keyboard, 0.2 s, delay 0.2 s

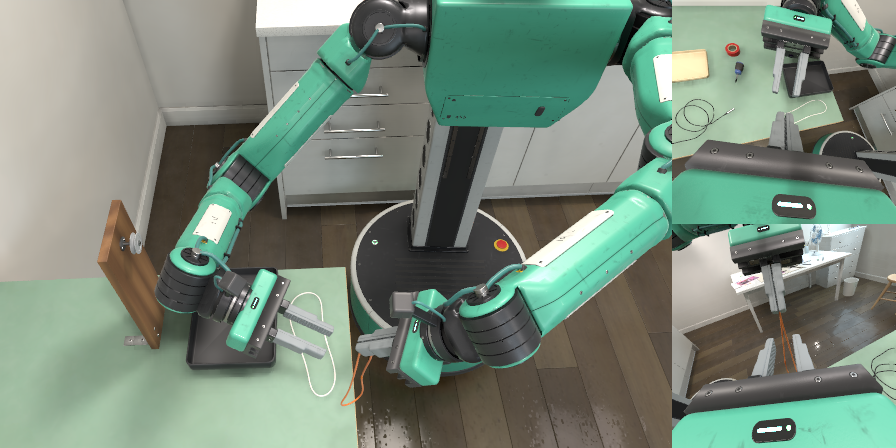R -24 748 351, 90 31 -30, -31 1 -95, 26. L 41 722 331, -67 71 22, 30 0 95, 1. Camera 1021, 0 80 60, 100 0 0

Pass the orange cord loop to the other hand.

L> d1 w1 z2
